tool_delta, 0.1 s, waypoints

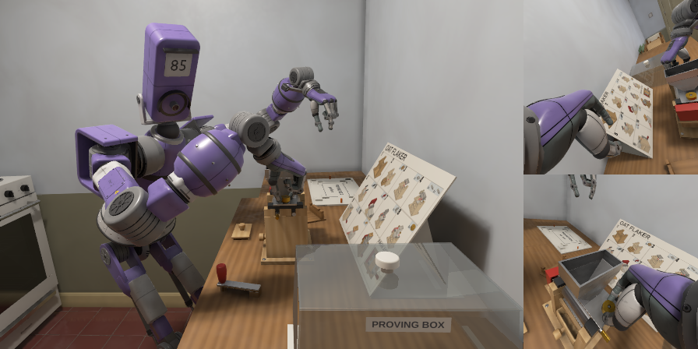R 46 256 763, -8 97 23, 94 0 35, 8, tips 13 30 123, 16 63 125, 6 43 72, -10 40 64. L 207 120 1062, 11 98 -17, -50 20 84, 20, tips 15 -22 124, 16 -71 126, 6 -43 74, -10 -40 66. Base. Camera 437, -1 25 97, 100 6 0

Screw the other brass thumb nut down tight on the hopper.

R500500500498500509492t509543477i509459475m500500500r500500498 L500500500500500500501t499500500i500500500m500500500r500499499 B500500500
